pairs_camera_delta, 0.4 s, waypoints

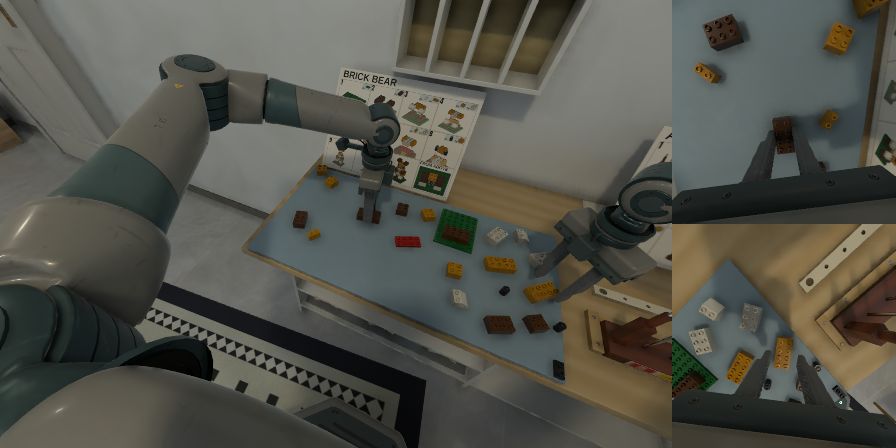R 455 127 577, 0 66 75, 25 73 -64, 48. L 92 -31 754, 0 66 75, 29 -72 63, 30. Camera 577, 0 -66 -75

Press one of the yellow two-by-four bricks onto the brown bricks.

R: position x=+0 y=+0 z=+0 | L: position x=+86 y=-19 z=-30 rotation rx=+0.4 ry=+2.1 rz=+2.3 grip=-30
